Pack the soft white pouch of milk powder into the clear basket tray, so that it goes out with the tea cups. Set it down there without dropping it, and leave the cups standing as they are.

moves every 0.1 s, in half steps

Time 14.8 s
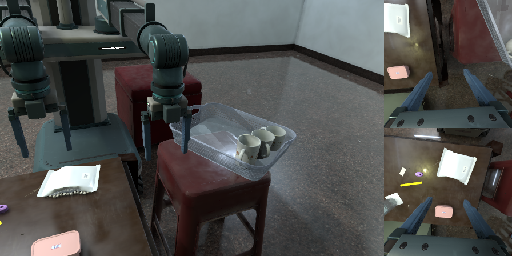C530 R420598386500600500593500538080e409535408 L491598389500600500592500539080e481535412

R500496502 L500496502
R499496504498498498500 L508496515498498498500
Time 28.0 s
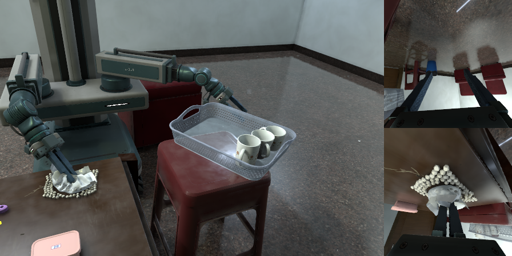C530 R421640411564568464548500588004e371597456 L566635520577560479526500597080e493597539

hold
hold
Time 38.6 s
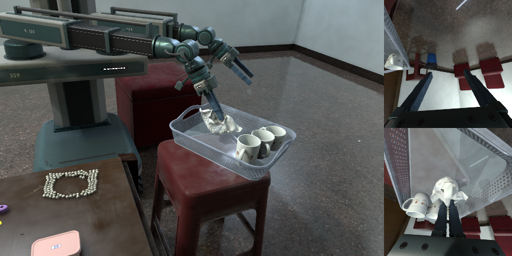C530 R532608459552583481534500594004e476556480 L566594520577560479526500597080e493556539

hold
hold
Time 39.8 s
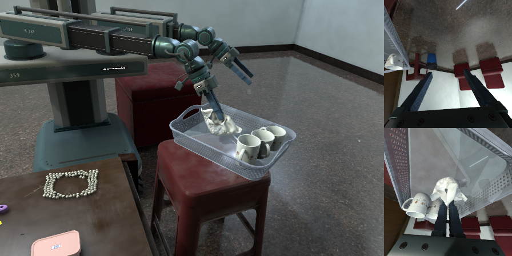C530 R532608459552583481534500594004e476556480 L566594520577560479526500597080e493556539

hold
hold
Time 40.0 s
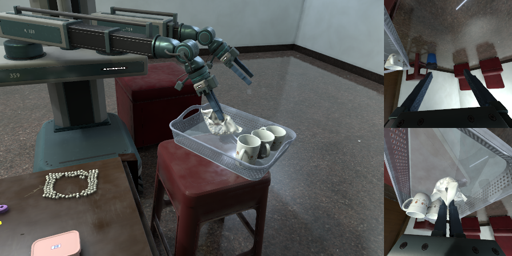C530 R532608459552583481534500594004e476556480 L566594520577560479526500597080e493556539

hold
hold
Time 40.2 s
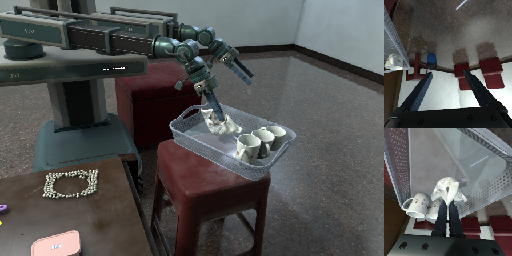C530 R532608459552583481534500594004e476556480 L566594520577560479526500597080e493556539

hold
hold
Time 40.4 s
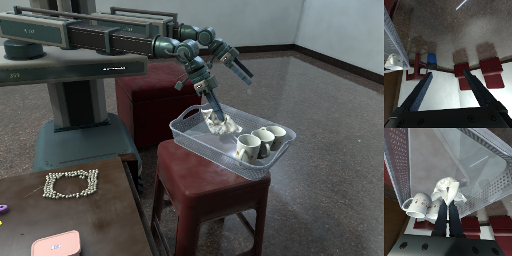C530 R532608459552583481534500594004e476556480 L566594520577560479526500597080e493556539

hold
hold
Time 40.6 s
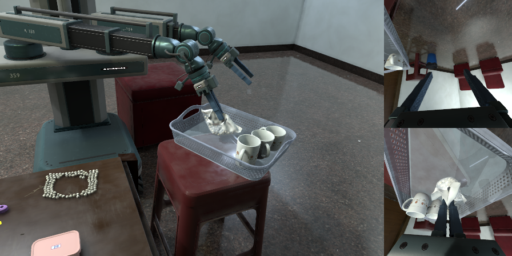C530 R532608459552583481534500594004e476556480 L566594520577560479526500597080e493556539

hold
hold
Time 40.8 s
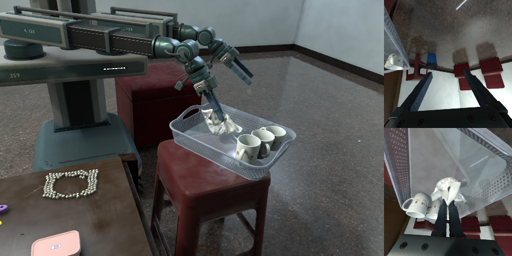C530 R532608459552583481534500594004e476556480 L566594520577560479526500597080e493556539

hold
hold
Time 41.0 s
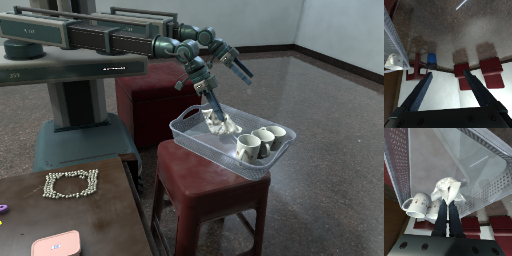C530 R532608459552583481534500594004e476556480 L566594520577560479526500597080e493556539

hold
hold
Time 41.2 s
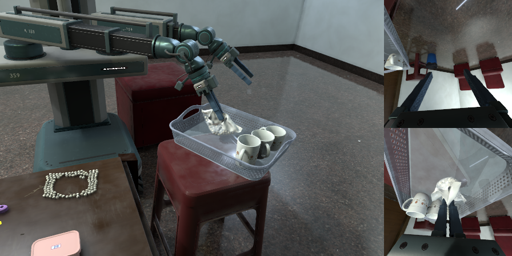C530 R532608459552583481534500594004e476556480 L566594520577560479526500597080e493556539

hold
hold
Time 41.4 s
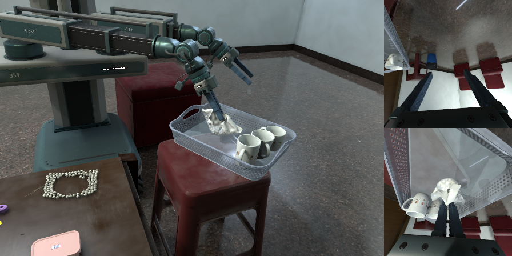C530 R532608459552583481534500594004e476556480 L566594520577560479526500597080e493556539

hold
hold
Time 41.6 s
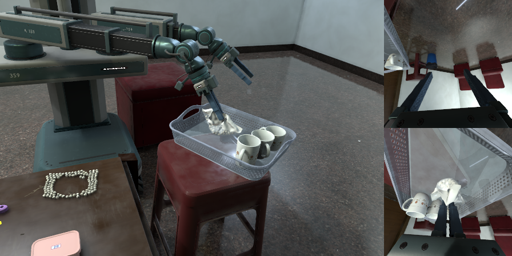C530 R532608459552583481534500594004e476556480 L566594520577560479526500597080e493556539

hold
hold
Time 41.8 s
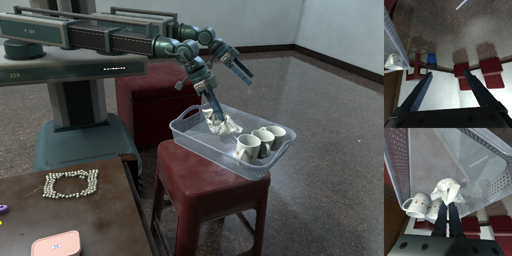C530 R532608459552583481534500594004e476556480 L566594520577560479526500597080e493556539

hold
hold
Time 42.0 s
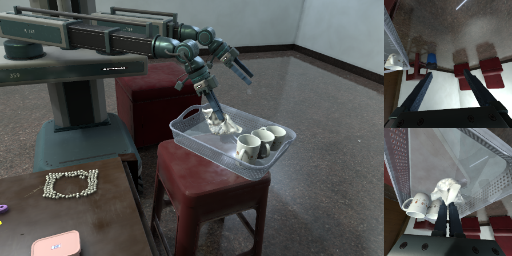C530 R532608459552583481534500594004e476556480 L566594520577560479526500597080e493556539

hold
L498498500
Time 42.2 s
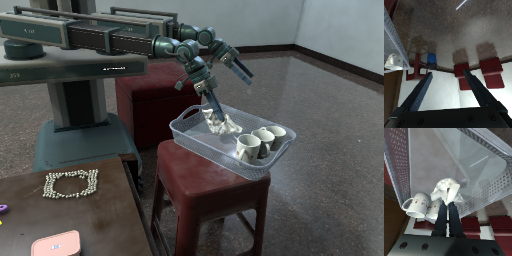C530 R532608459552583481534500594004e476556480 L566594520577560479526500597080e493556539

R498506500e500510500 L498506500e500510502
R498522500e500524500 L498522500e500524502
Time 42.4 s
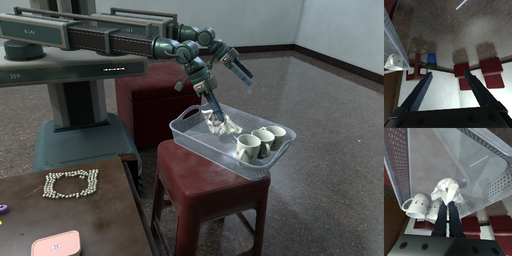C530 R531609459553583481534500594004e475557480 L566595520577560479526500597080e493557539

R498538500e502538500 L498538500e502538502
R500548500e504546497 L500548500e504546501
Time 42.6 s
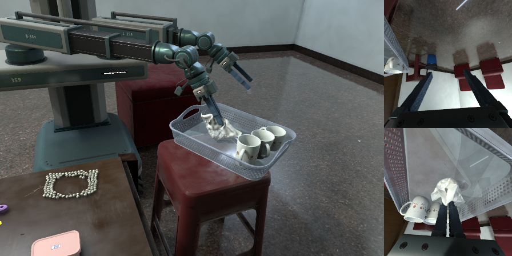C530 R531614459553583481534500594004e476561480 L566600520577560479526500597080e493561539

R500548500e504548499 L500548500e502548502
R498540500e500542500 L498538500e500542502
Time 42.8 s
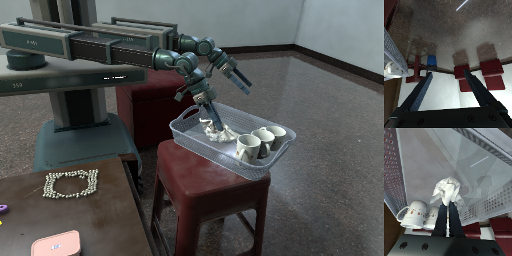C530 R532618459552583481534500594004e476566480 L566604520577561479526500597080e494566539

R498522500e498526500 L498522500e498526502
R498506500
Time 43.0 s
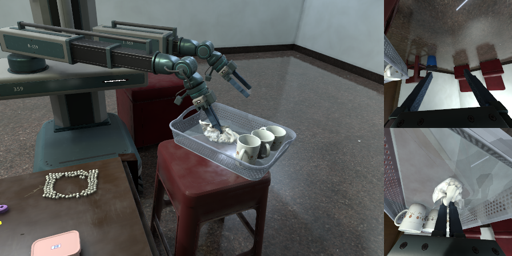C530 R532621459553583481534500594004e475569480 L566607520577560479526500597080e493569539

hold
hold
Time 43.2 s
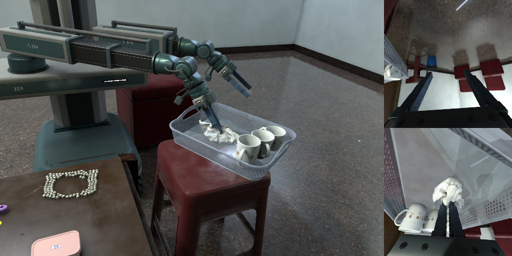C530 R531621459553583481534500594004e475569480 L566607520577560479526500597080e494569539

hold
hold
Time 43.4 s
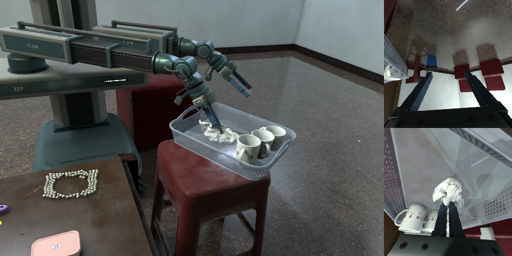C530 R531621459553583481534500594004e475569480 L566607520577560479526500597080e494569539

hold
hold
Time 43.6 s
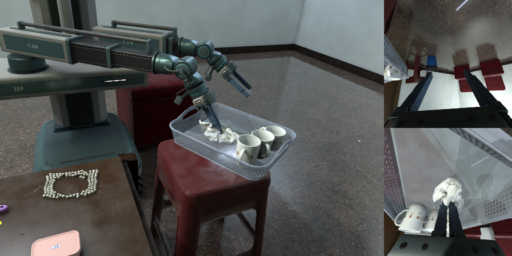C530 R531621459553583481534500594004e476569480 L566607520577560479526500597080e494569539

hold
R498498500500500500540
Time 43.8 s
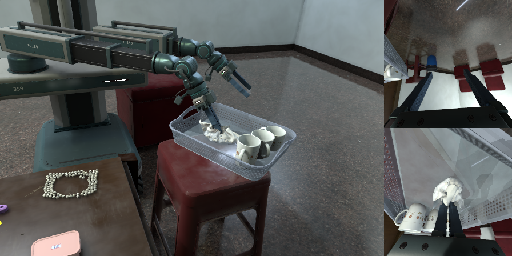C530 R531621459553583481534500594004e476569480 L566607520577560479526500597080e494569539

R500498500500500500540
R500496500500500500540
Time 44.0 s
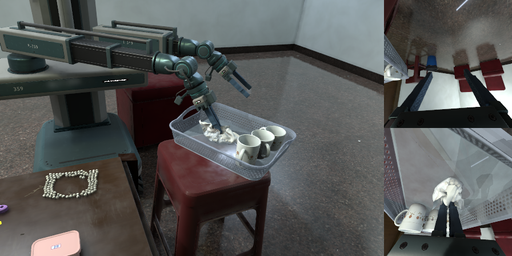C530 R532621459552583481534500594004e476569480 L566607520577560479526500597080e494569539

R498496500500500500540
R498496500500500500540
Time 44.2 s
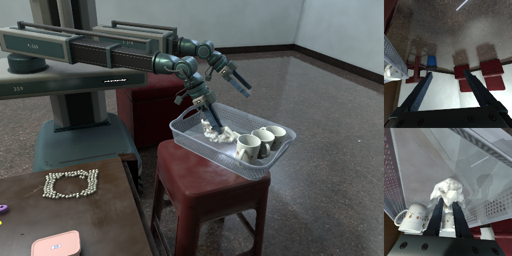C530 R531621459553583481534500594028e476569480 L566607520577560479526500597080e494569539

R498496500500500500531
hold
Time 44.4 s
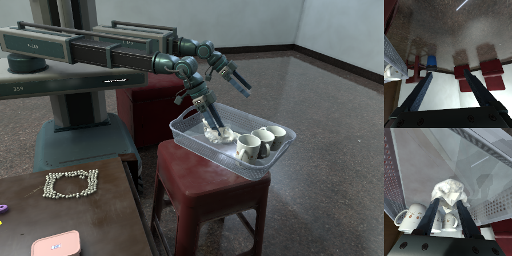C530 R531621459553583481534500594044e476569480 L566607520577560479526500597080e494569539

hold
hold
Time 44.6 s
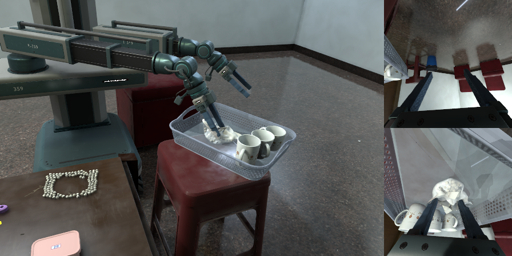C530 R531621459553583481534500594052e476569480 L566607520577560479526500597080e494569539

hold
hold
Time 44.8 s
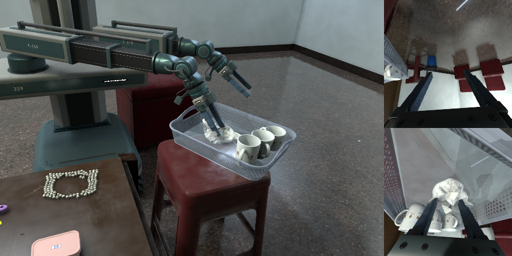C530 R531621459553583481534500594052e476569480 L566607520577560479526500597080e494569539

hold
hold
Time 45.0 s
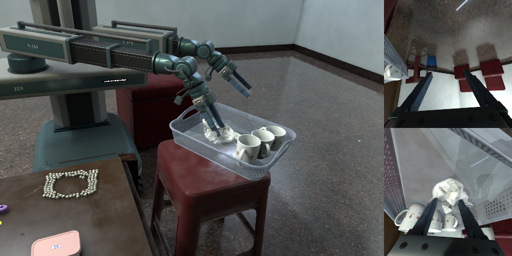C530 R531621459553583481534500594052e476569480 L566607520577560479526500597080e494569539

hold
hold
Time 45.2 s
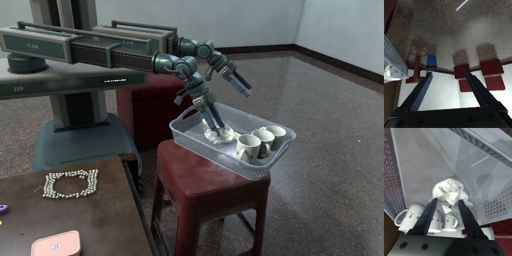C530 R531621459553583481534500594052e476569480 L566607520577560479526500597080e494569539

hold
hold
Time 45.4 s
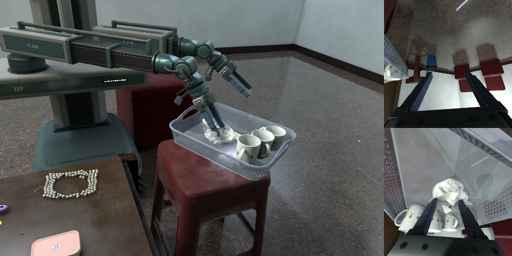C530 R531621459553583481534500594052e476569480 L566607520577560479526500597080e494569539

hold
hold
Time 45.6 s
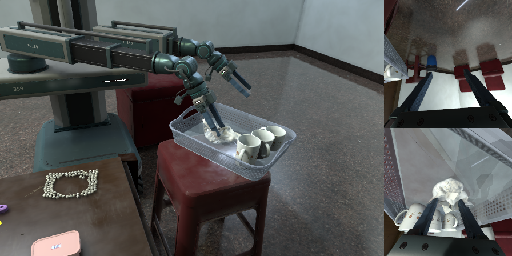C530 R531621459553583481534500594052e476569480 L566607520577560479526500597080e494569539

hold
hold
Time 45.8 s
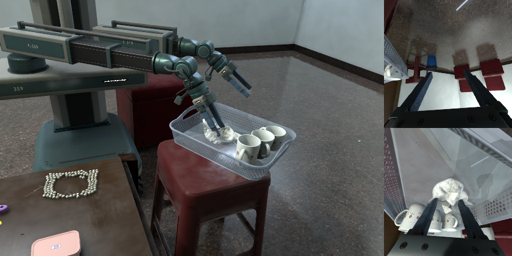C530 R531621459553583481534500594052e476569480 L566607520577560479526500597080e494569539

hold
hold
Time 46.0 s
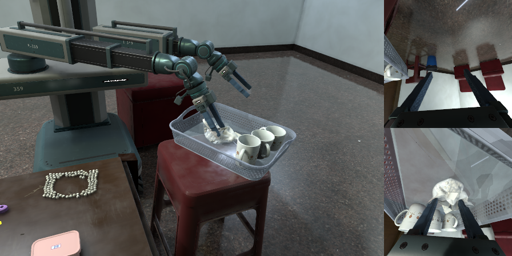C530 R531621459553583481534500594052e476569480 L566607520577560479526500597080e494569539

R500494500 L498494500
R500484500e502488500 L498484500e500488502
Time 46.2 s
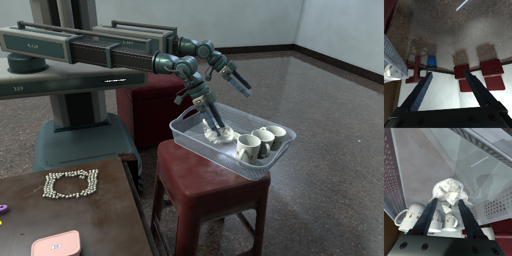C530 R532621459553583481534500594052e476569480 L566607520577560479526500597080e493569539

R498468500e500472500 L498468500e500472502
R498452500e498460500 L498452502e498460502
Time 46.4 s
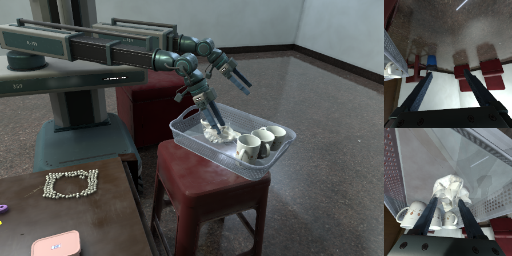C530 R531618459553583481534500594052e476567480 L566603520577560479526500597080e493567539

R498440500e494454503 L498440502e496454503
R500436500e492454503 L498436500e494454503
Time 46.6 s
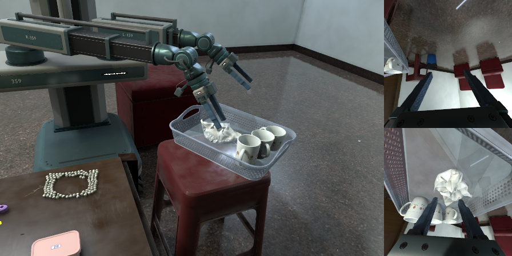C530 R532612459554582480534500594052e475561480 L566598520578559479526500597080e493561539

R498438500e494454503 L498440500e496454503
R498442500e498454500 L500444500e500454500
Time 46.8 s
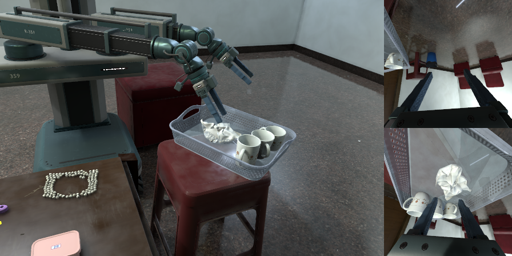C530 R531607459554582480534500594052e475556480 L566592520578559479526500597080e493556540

R498442500e498454500 L500444500e500454502
R498442500e500454500 L498444500e500454500
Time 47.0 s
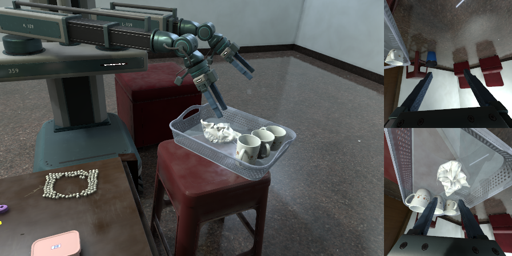C530 R532602459554582480534500594052e475551480 L566587520578559479526500597080e493551539

R498442502e500454500 L498444500e498454500
R500448502e504454499 L498450500e502454500
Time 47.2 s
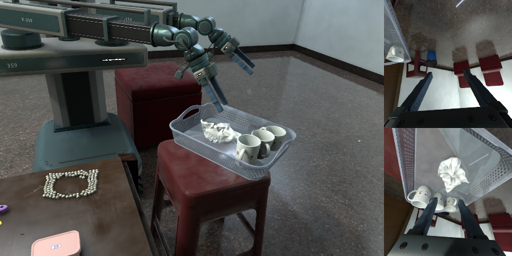C530 R531598459554582480534500594052e475546480 L566584520578559479526500597080e493546540

R500460500e508458497 L498462500e506458499
R498478500e506478497 L498478500e504478499
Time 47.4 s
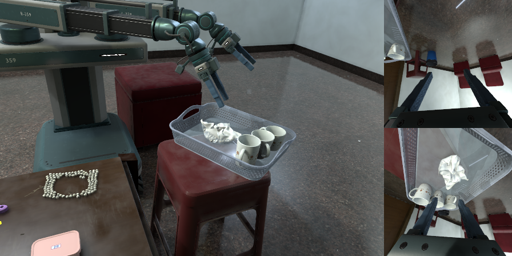C530 R532593459553583481534500594052e476542480 L566579520577560479526500597080e493542539

R498492500
hold
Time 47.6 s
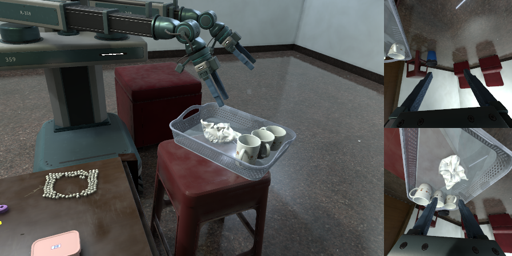C530 R532593459552583481534500594052e476541480 L566579520577560479526500597080e493541539

hold
hold
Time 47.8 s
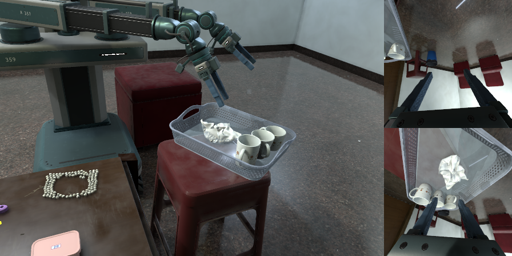C530 R532593459552583481534500594052e476541480 L566579520577560479526500597080e493541539

hold
hold
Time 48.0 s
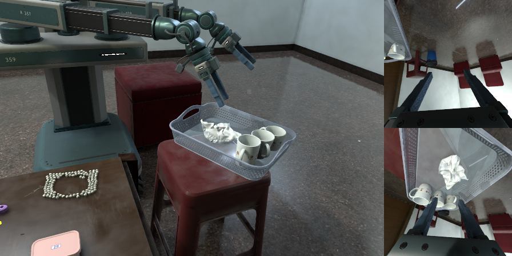C530 R532593459552583481534500594052e476541480 L566579520577560479526500597080e493541539

hold
hold
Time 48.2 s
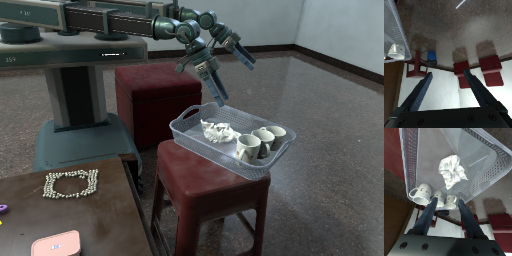C530 R532593459552583481534500594052e476541480 L566579520577560479526500597080e493541539

hold
hold
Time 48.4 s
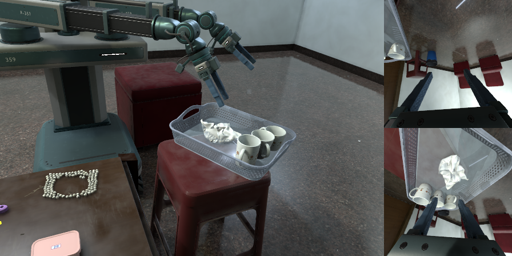C530 R532593459552583481534500594052e476541480 L566579520577560479526500597080e493541539

hold
hold
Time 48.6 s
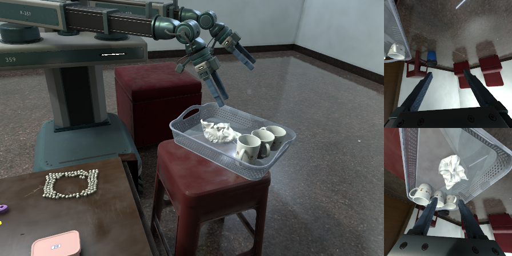C530 R532593459552583481534500594052e476541480 L566579520577560479526500597080e493541539

hold
hold
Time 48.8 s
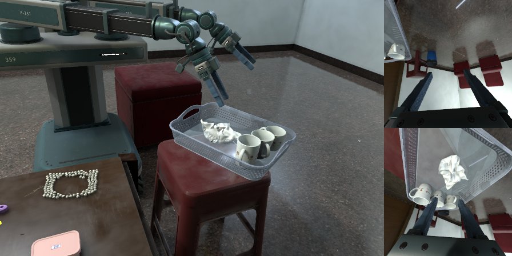C530 R532593459552583481534500594052e476541480 L566579520577560479526500597080e493541539

hold
hold
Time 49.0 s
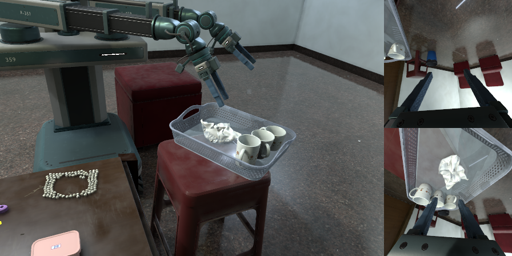C530 R532593459552583481534500594052e476541480 L566579520577560479526500597080e493541539

done
